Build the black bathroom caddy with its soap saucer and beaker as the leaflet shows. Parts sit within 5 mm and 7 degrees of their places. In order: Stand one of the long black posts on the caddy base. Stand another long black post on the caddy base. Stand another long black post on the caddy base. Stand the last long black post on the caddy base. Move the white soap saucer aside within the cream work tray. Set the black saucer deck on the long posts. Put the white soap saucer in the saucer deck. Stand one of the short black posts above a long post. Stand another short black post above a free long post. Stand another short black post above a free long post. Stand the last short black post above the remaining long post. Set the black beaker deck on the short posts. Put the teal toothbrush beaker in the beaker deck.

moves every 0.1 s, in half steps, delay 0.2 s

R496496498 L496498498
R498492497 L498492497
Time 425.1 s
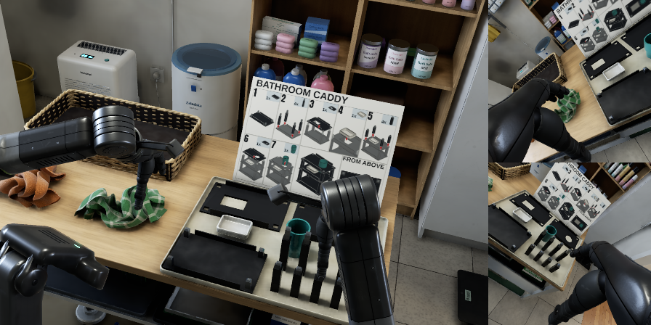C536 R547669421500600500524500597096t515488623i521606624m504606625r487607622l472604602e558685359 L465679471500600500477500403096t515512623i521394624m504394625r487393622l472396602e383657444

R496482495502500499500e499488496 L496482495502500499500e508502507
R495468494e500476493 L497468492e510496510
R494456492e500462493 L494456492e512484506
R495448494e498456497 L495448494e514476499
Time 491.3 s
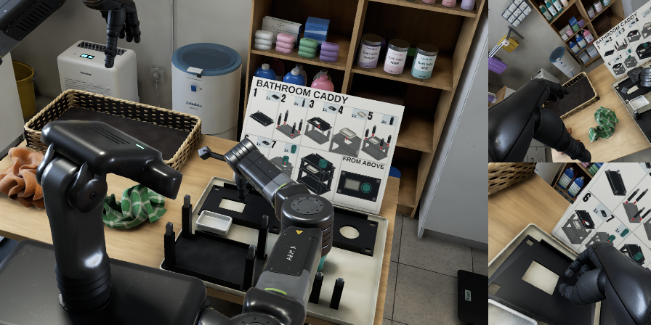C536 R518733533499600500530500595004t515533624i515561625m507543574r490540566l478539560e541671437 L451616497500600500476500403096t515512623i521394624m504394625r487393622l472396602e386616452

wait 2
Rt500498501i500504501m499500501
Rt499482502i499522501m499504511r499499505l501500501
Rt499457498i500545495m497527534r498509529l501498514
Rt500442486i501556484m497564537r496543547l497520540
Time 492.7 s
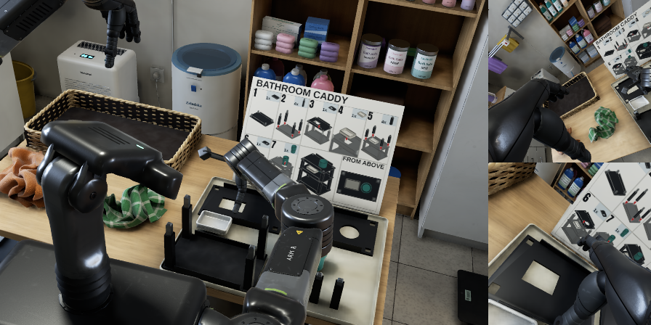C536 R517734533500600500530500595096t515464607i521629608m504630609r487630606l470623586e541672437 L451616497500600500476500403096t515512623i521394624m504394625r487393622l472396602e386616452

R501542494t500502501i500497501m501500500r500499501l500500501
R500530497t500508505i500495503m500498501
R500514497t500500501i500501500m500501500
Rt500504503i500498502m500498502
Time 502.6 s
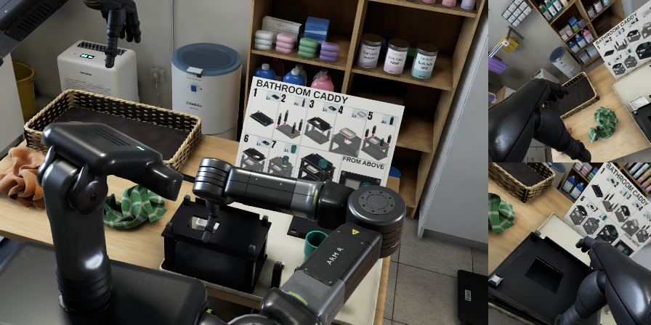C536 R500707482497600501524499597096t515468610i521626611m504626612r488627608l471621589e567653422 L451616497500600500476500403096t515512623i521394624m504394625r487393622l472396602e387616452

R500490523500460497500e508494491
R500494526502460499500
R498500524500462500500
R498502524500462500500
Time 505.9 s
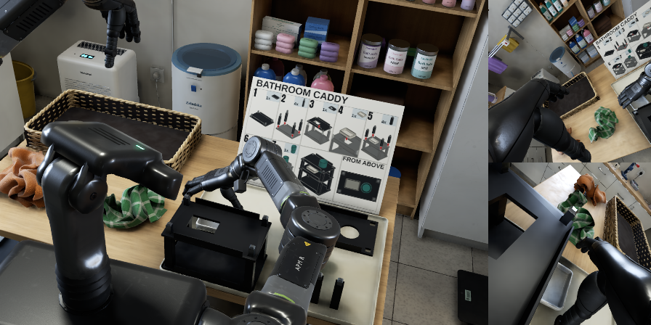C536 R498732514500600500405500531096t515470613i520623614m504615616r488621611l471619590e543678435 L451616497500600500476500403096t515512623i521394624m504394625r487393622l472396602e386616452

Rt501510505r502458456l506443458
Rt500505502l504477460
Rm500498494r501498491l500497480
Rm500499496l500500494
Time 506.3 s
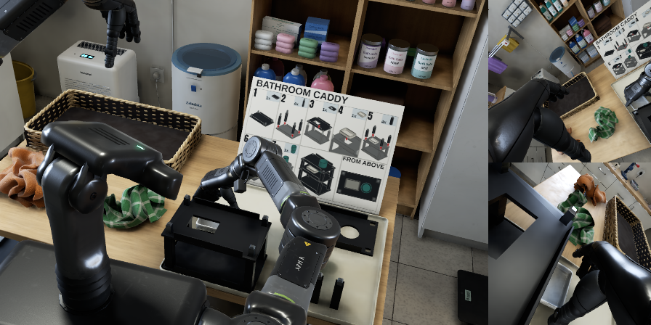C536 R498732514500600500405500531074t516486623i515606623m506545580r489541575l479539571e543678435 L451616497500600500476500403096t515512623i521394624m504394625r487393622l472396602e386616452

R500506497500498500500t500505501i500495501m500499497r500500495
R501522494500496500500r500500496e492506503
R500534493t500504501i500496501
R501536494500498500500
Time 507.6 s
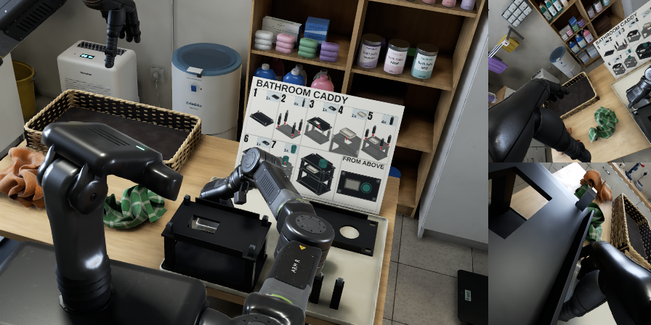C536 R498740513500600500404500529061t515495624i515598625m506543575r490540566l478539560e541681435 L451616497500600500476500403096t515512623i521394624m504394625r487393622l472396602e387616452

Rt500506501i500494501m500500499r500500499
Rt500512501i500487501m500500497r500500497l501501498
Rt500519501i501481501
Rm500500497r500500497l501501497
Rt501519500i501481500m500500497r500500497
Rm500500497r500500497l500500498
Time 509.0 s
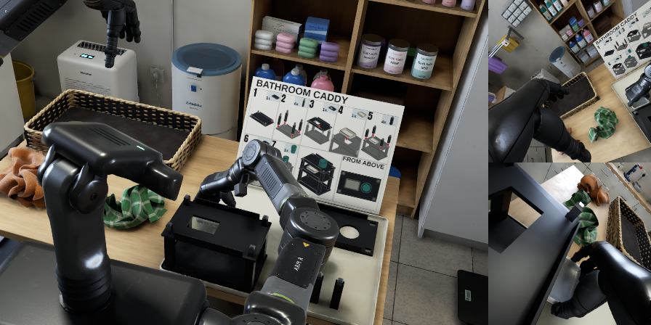C536 R498732513500600500404500529052t516501624i515592625m507544565r490541557l478541552e542679435 L451616497500600500476500403096t515512623i521394624m504394625r487393622l472396602e387616452

R500392497e504440505
R501392494e501442504
R498402481e513454497
R492424453e546466477
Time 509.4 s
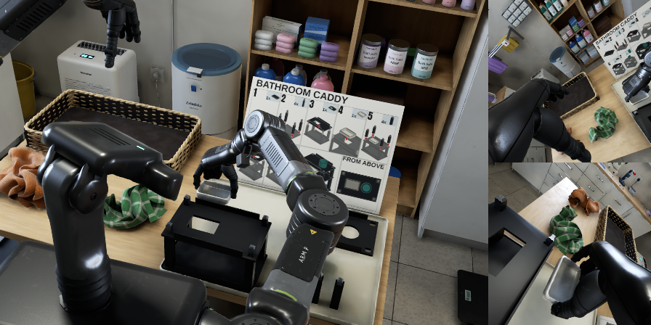C536 R498709513500600500404500529053t516501624i515592625m506545563r490542556l478542551e545665436 L451616497500600500476500403096t515512623i521394624m504394625r487393622l472396602e386616452

R487458424
R484492407500502500500
R481514401
R481524403498502501500e559512459
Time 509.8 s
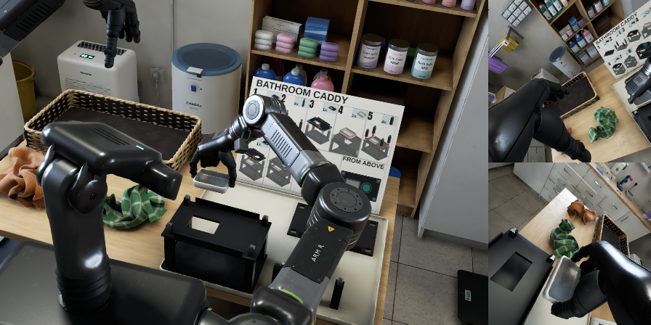C536 R495699501501600501405500530053t516501624i515592625m506545563r490542556l478542551e557661430 L451616497500600500476500403096t515512623i521394624m504394625r487393622l472396602e386616452

R483528419e546510465
R489534450
R494530476
R498518494
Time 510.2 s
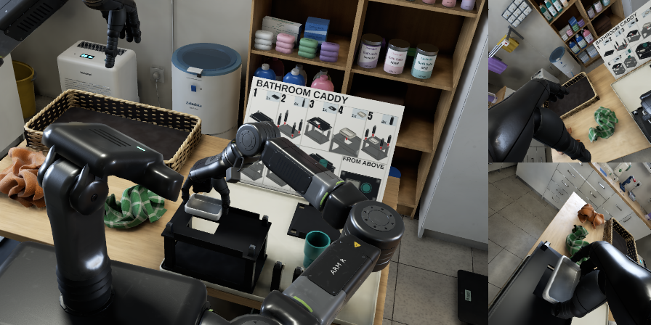C536 R493704486500600500405500531053t516501624i515592625m506545563r490542556l478542551e566663424 L451616497500600500476500403096t515512623i521394624m504394625r487393622l472396602e387616452

hold
hold
hold
hold
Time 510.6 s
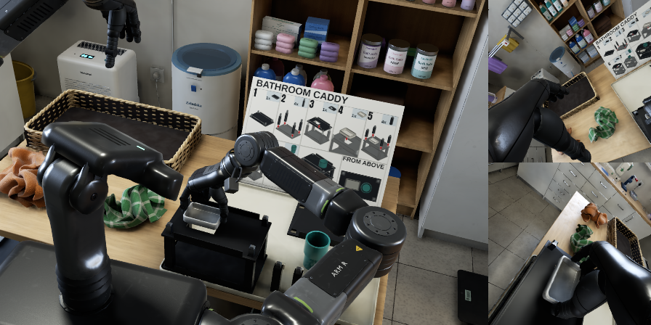C536 R492708484500600500405500531053t516501624i515592625m506545563r490542556l478542551e567665422 L451616497500600500476500403096t515512623i521394624m504394625r487393622l472396602e387616452

R500500497
R500506497499502498500
R499510498
R499510498
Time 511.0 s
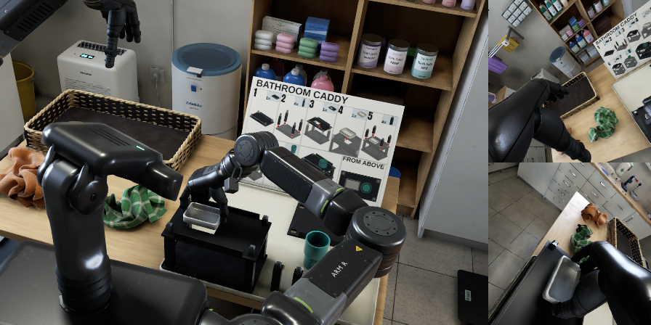C536 R492708484500600499405501531053t516501624i515592625m506545563r490542556l478542551e567665422 L451616497500600500476500403096t515512623i521394624m504394625r487393622l472396602e386616452

R499510498
R500510497
R500510497
R500508497
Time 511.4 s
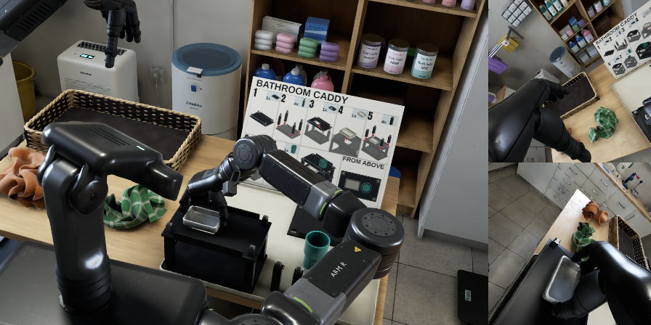C536 R492711484501600499405501532053t516501624i515592625m506545563r490542556l478542551e567666423 L451616497500600500476500403096t515512623i521394624m504394625r487393622l472396602e387616452

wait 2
Rt500514501i501487501r500501500
R499498498t500504500i500496500r500501500
R499496498t500499500i500501500r500499500
Rt500499500i500501500r500499500
R502494499t500498500i500502500
R500490497t500498500i500502500
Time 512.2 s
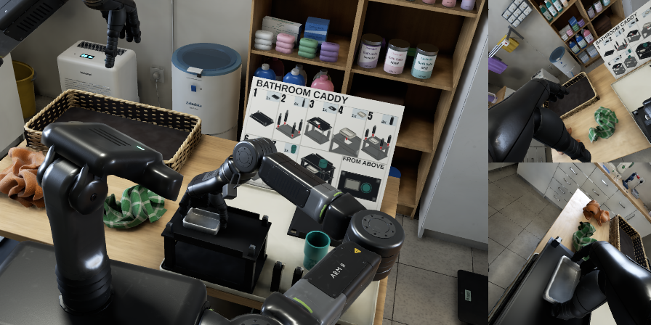C536 R492712484501600499405501532055t515499624i515593625m506545563r490542556l478542551e567667422 L451616497500600500476500403096t515512623i521394624m504394625r487393622l472396602e387616452

R500472497500502500500t500495500i500505500m500499502r500500502l500499501
R502454496500506500500t500496500m500499506r500499504l500498504
R520448490500518500500r500499503l501498506e521466481
R539458482500532500500m500500506r500499506l500500504
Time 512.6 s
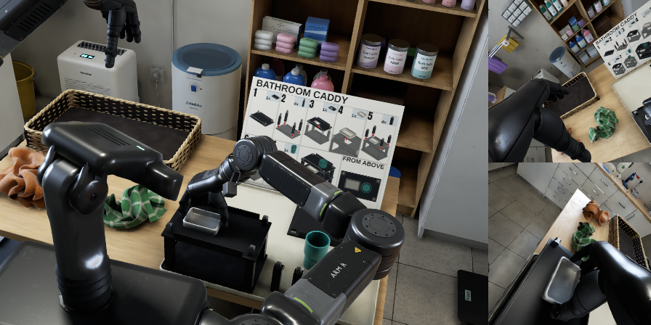C536 R492709484501600499405501532062t515495624i515599625m506544565r490542557l478541552e567665422 L451616497500600500476500403096t515512623i521394624m504394625r487393622l472396602e387616452

R556478474500538500500m500500505l500500503
R564496471500540500500m500500504r500500504
R570504469500540500500r500500503l501499503
R571506471500540500500m500500501
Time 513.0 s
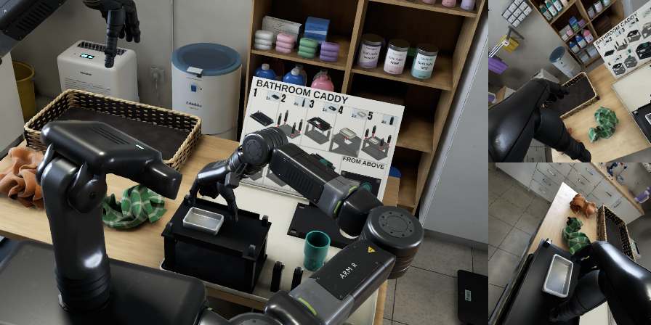C536 R500702481500600499415501552063t515493624i515600625m506543572r490540564l478540557e577660413 L451616497500600500476500403096t515512623i521394624m504394625r487393622l472396602e386616452

R568506470500540500500m500500501e542492437
R568506470500540500500e540490434
R567506469500540500500
R568504470500540500500
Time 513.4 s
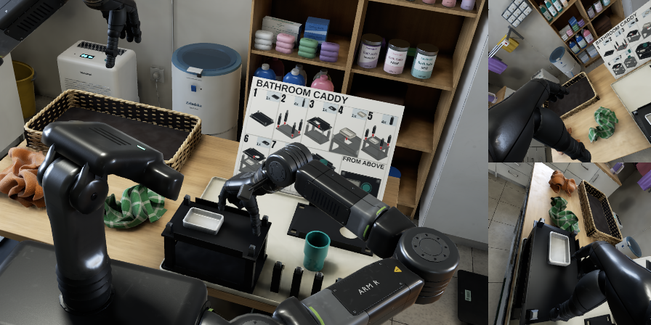C536 R515704475500600499433501574063t515493624i515600625m506543574r491540566l479539560e586659400 L451616497500600500476500403096t515512623i521394624m504394625r487393622l472396602e387616452

R568506470500540500500
R568506470499540498500
R568506470499540498500
R568506470499540498500
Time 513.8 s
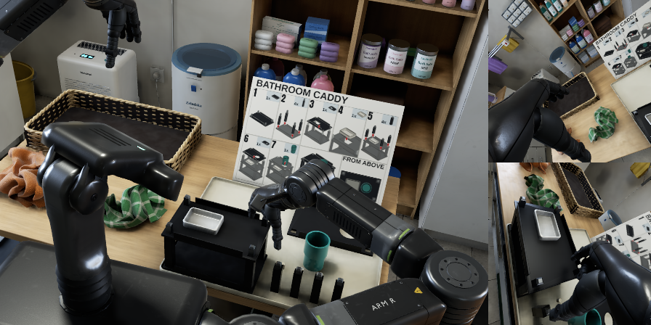C536 R529705469499600500456500590063t515493624i515600625m506543574r491540566l479539560e592659387 L451616497500600500476500403096t515512623i521394624m504394625r487393622l472396602e386616452

R568506470502540499500
R568504470502540499500
R567504469500540500500
R567504469499540498500
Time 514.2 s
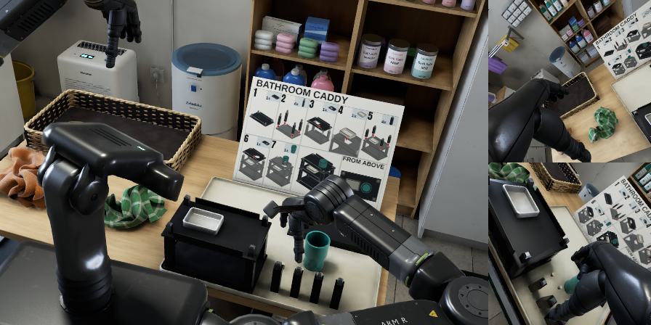C536 R542707464499600500480500598063t515493624i515600625m506543574r491540566l479539560e594660377 L451616497500600500476500403096t515512623i521394624m504394625r487393622l472396602e387616452

R568506470499540498500
R566508471500538497500
R562518472502536499500
R554530476500532500500
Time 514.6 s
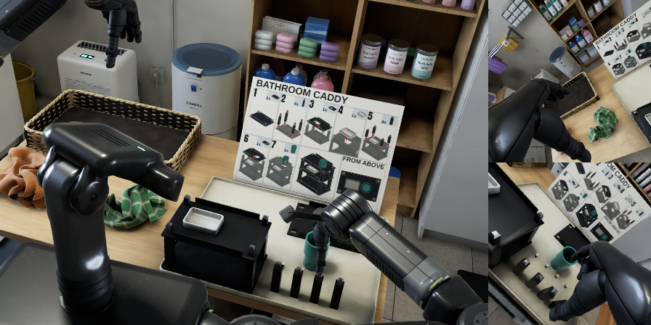C536 R558708457500600500512500599063t515493624i515600625m506543574r491540566l479539560e596662364 L451616497500600500476500403096t515512623i521394624m504394625r487393622l472396602e387616452

R535542483500520500500
R518544491
R505530496
R500510500
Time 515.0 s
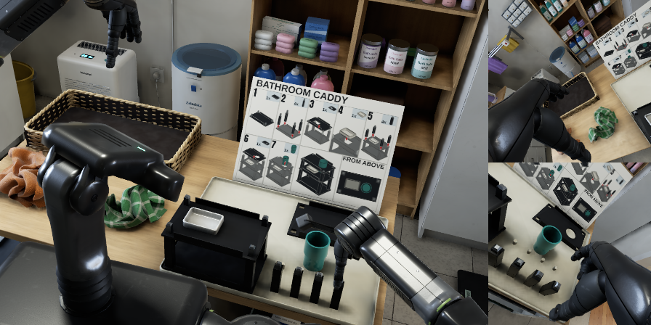C536 R567715453499600500530500595063t515493624i515600625m506543574r491540566l479539560e596663359 L451616497500600500476500403096t515512623i521394624m504394625r487393622l472396602e387616452

hold
hold
hold
hold
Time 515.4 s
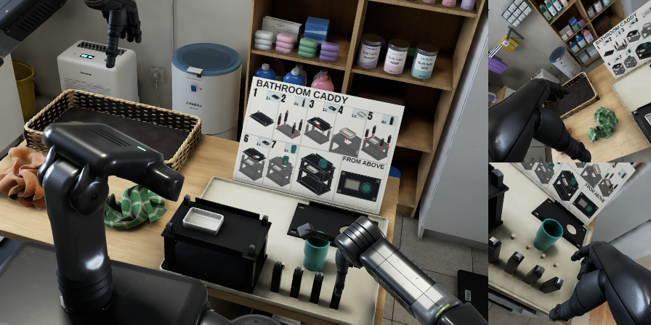C536 R568718453500600500530500595063t515493624i515600625m506543574r491540566l479539560e596664359 L451616497500600500476500403096t515512623i521394624m504394625r487393622l472396602e387616452

hold
R496496501
hold
R496498501
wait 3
R499510498t500506500i500494500
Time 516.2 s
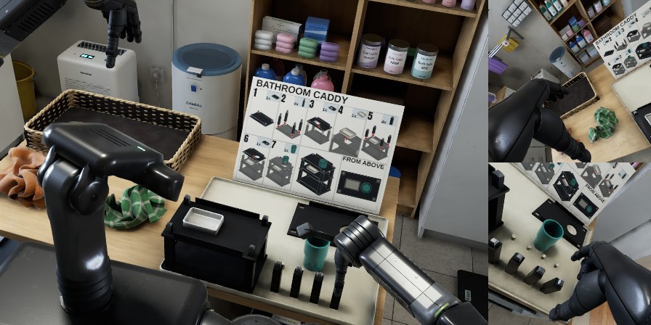C536 R568718453500600500530500595063t515493624i515600625m506543574r491540566l479539560e596664359 L451616497500600500476500403096t515512623i521394624m504394625r487393622l472396602e387616452

R499524498499500498500t500512500i500488500
R497534500t500512500i500488500
R497534500t500512500i500488500
R497532500t499512500i500488500
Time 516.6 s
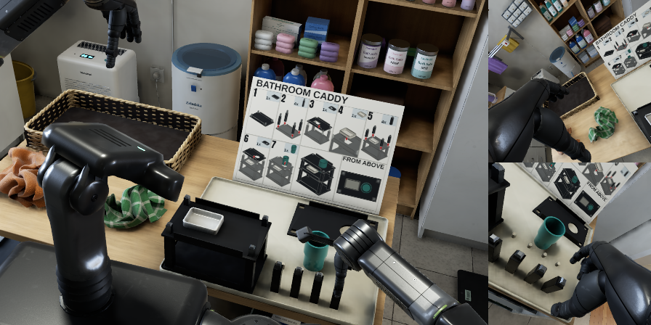C536 R568723453500600500530500595047t516504624i515588625m506543574r491540566l479539560e596665360 L451616497500600500476500403096t515512623i521394624m504394625r487393622l472396602e387616452

R496526498t500512500i500488500
R496514498t500510500i500495500
Rt500503500i500495500
Rt500502500
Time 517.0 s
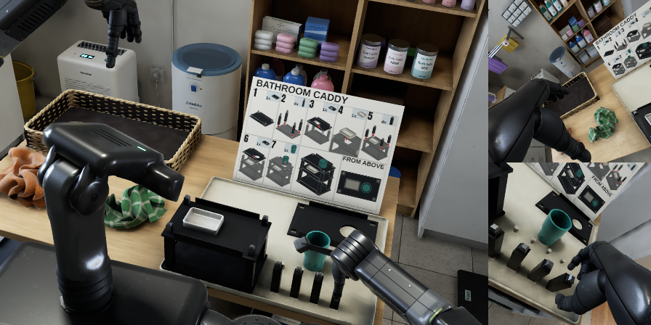C536 R568728453500600500530500595026t515518624i515575625m506543574r491540566l479539560e596666360 L451616497500600500476500403096t515512623i521394624m504394625r487393622l472396602e387616452

Rt500499500i500499500
Rt500505499i500494499m500500499r500500499l500500499
Rt500504500i500495500m500501500r499500500l500499500
Rt500505500m500500501
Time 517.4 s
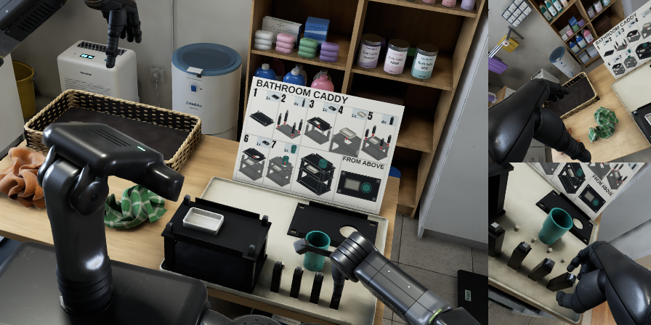C536 R568728453500600500530500595023t515520624i515572625m506543574r491540566l479539559e596666360 L451616497500600500476500403096t515512623i521394624m504394625r487393622l472396602e387616452

Rt500504500i500496500m500500501
Rt500504500i500495500
Rt500504500i500495500l500501500
Rt500504500i500495500
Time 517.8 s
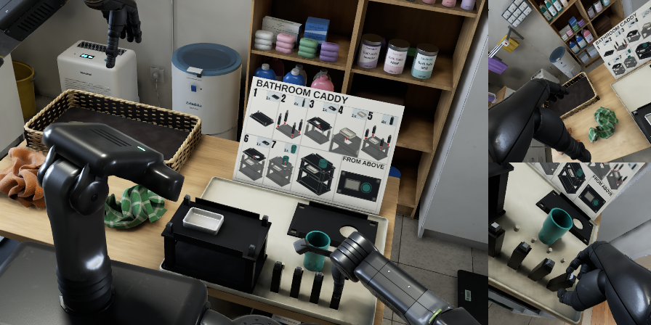C536 R568728453500600500530500595014t515526624i515566625m506543575r490540566l478538560e596666360 L451616497500600500476500403096t515512623i521394624m504394625r487393622l472396602e387616452

Rt500504500i500495500
Rt500504500i501495500
Rt500504500i500499500
Rt501514495i503484494m500500498r500500499l501500499
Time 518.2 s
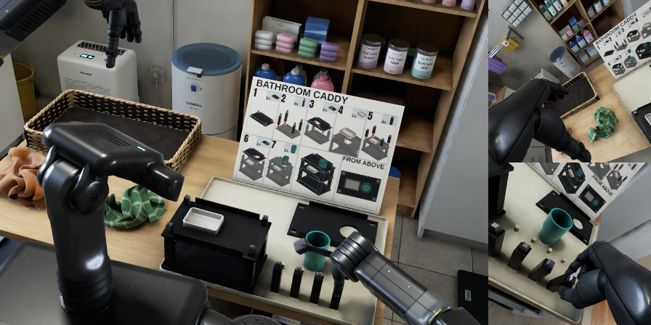C536 R568728453500600500530500595008t515530624i515562626m506543575r490540566l478539560e596666360 L451616497500600500476500403096t515512623i521394624m504394625r487393622l472396602e387616452

R499498498t503529488i506469485m500500497r500500497l501500497
Rt505540478i508460475m500500497
Rm500500497r500500497l501500497
Rt506540479i509460476m500500497r500500497
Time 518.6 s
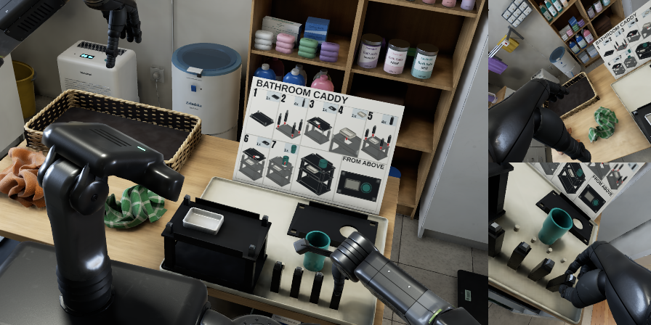C536 R568728453500600500530500595005t515532624i516559625m506544572r490540564l479539558e596666360 L451616497500600500476500403096t515512623i521394624m504394625r487393622l472396602e387616452

R497484500i509460475m500500497l501500498e501488502
R497460500i509459475m500500497r500500497l500500498
R496430501
R494406502m500500497r500501497l500501498
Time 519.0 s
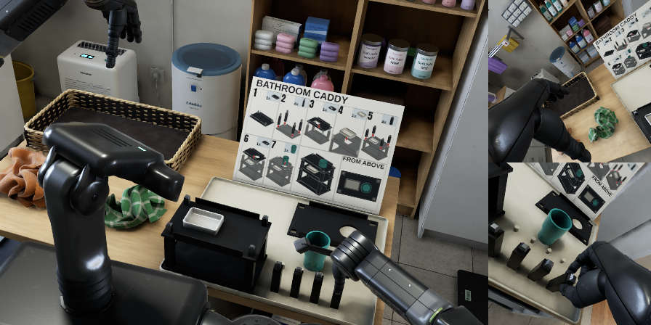C536 R568725453500600500530500595004t515533624i516560625m507544568r490540560l479540555e596664360 L451616497500600500476500403096t515512623i521394624m504394625r487393622l472396602e387616452

R485394509
R470392520m500500497r500501498l500501498
R452402537
R437420549
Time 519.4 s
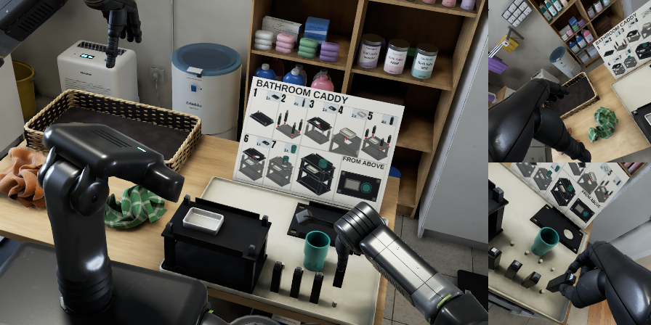C536 R565705455500600500530500595004t515533624i516560625m507544565r490541558l478541552e596661363 L451616497500600500476500403096t515512623i521394624m504394625r487393622l472396602e387616452

R424440559500502500500m500501498r500501499l500501499e483468602
R416456565e470466609
R411464568e461468613
R410472570r500502499e455472608
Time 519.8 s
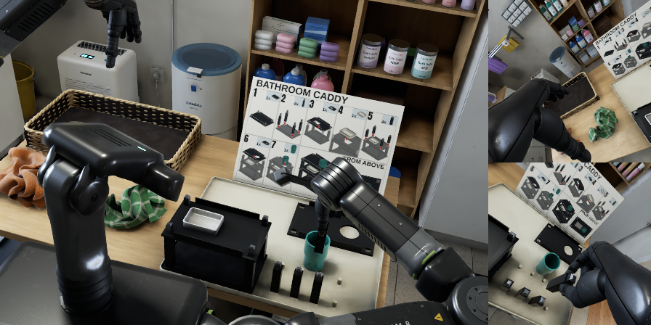C536 R551692467500600500531500595004t515533624i516560625m507545563r490542556l478542551e593655382 L451616497500600500476500403096t515512623i521394624m504394625r487393622l472396602e386616452

R411472568
R413476564500502500500
R429488552
R453510534
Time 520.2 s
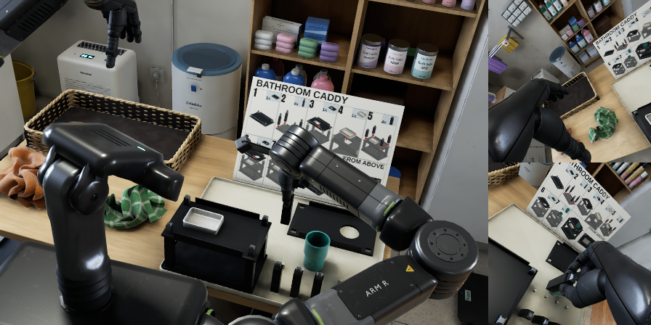C536 R533687481500600499531501595004t515533624i516560625m507545562r490543556l478542551e582649403 L451616497500600500476500403096t515512623i521394624m504394625r487393622l472396602e387616452

R478522514
hold
hold
R500498497
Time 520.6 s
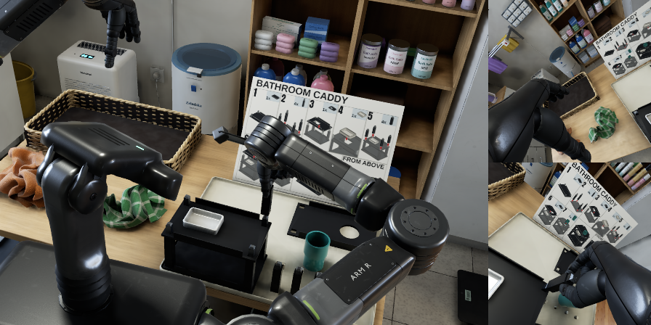C536 R527690486500600499532501595004t515533624i516560625m507545562r490543556l478542551e578650410 L451616497500600500476500403096t515512623i521394624m504394625r487393622l472396602e387616452

hold
hold
hold
hold
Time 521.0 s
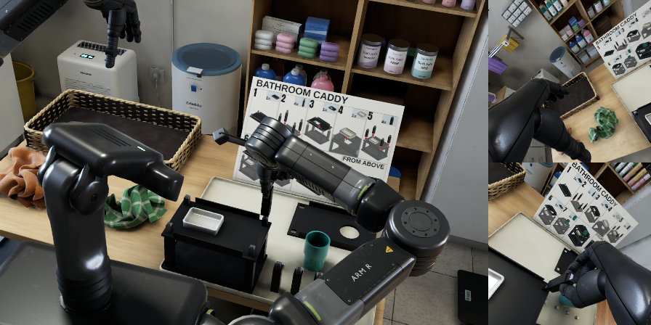C536 R527690486500600499532500595004t515533624i516560625m507545562r490543556l478542551e578650410 L451616497500600500476500403096t515512623i521394624m504394625r487393622l472396602e387616452

R500498497
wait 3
R499500498
R500504497503500500500
R500508497504502499500
R500510497
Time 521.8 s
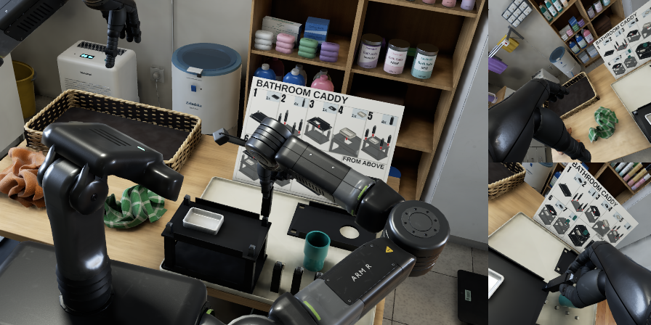C536 R527691486500600500532500595004t515533624i516560625m507545562r490543556l478542551e578651410 L451616497500600500476500403096t515512623i521394624m504394625r487393622l472396602e387616452

R499510498
R499510498
R498510497
R498510497
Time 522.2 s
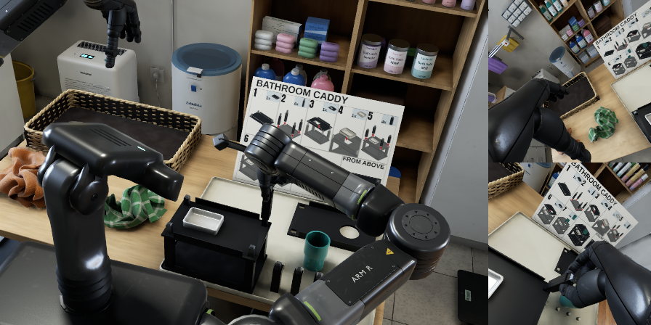C536 R527693486501600501533499595004t515533624i516560625m507545562r490543556l478542551e579652410 L451616497500600500476500403096t515512623i521394624m504394625r487393622l472396602e387616452

R499510498
R500510497
R500510497
R499510498
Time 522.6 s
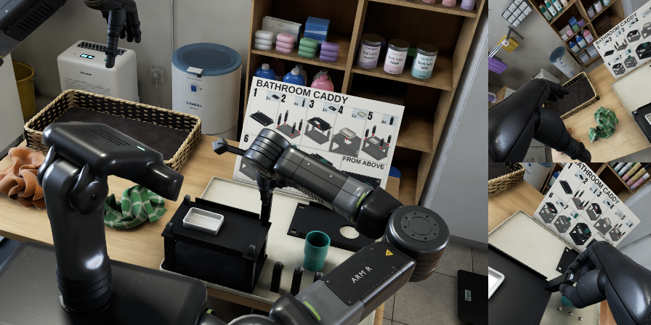C536 R527696486501600501533499595004t515533624i516560625m507545562r490543556l478542551e579653410 L451616497500600500476500403096t515512623i521394624m504394625r487393622l472396602e387616452

R499510498
R499508498e500498500
R499508498
R499506498
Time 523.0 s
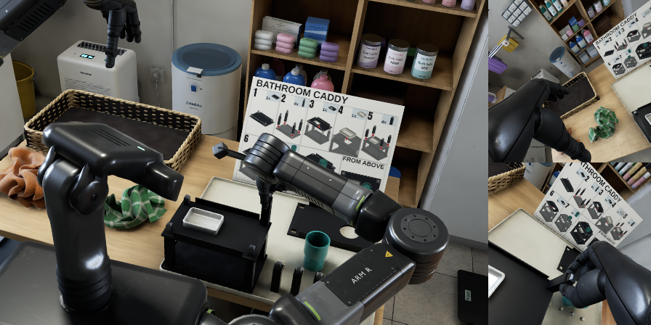C536 R527698486501600501533499595004t515533624i516560625m507545562r490543556l478542551e579654410 L451616497500600500476500403096t515512623i521394624m504394625r487393622l472396602e387616452

hold
R500502497
hold
hold
R499500498t504532486i507466482
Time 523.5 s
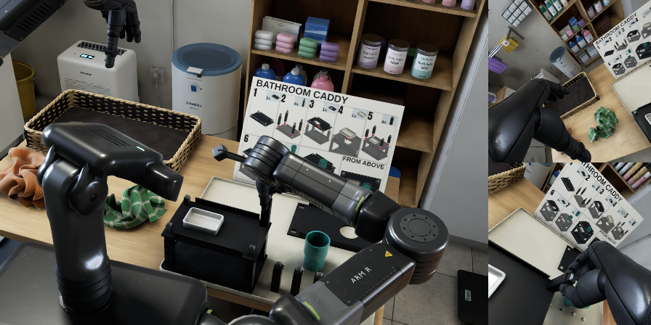C536 R527699486501600502533498595004t515533624i516560625m507545562r490543556l478542551e579654410 L451616497500600500476500403096t515512623i521394624m504394625r487393622l472396602e387616452

Rt501513496i502486495
R500498497t500499500i500501500
Ri500501500
R500496497t500499500i500501500
R499492498t500499500i500501500
R499474498t500495500i499504500m500500501r500499501l500500501
